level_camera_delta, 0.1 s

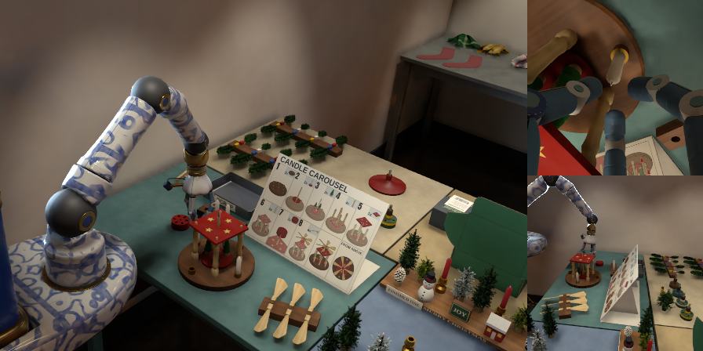R -115 1068 1518, 6 99 -12, 27 10 96, 24, tips 0 -20 147, 17 10 147, -17 10 146. Base. Camera 1937, 4 51 86, 100 -9 0

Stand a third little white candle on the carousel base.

R500498500500500500499t500500499i499499499m500500500 B500500500
